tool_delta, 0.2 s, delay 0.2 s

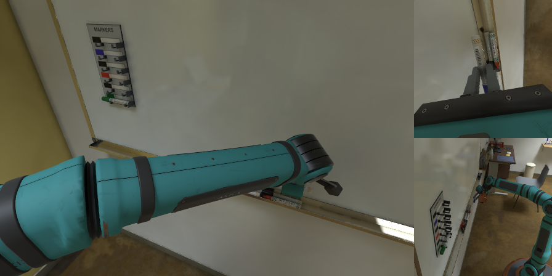R 252 426 450, 25 80 54, -31 59 -74, 15. Camera 1432, 0 52 86, 100 -1 0

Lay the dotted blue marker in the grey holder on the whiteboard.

R396479445516500501485
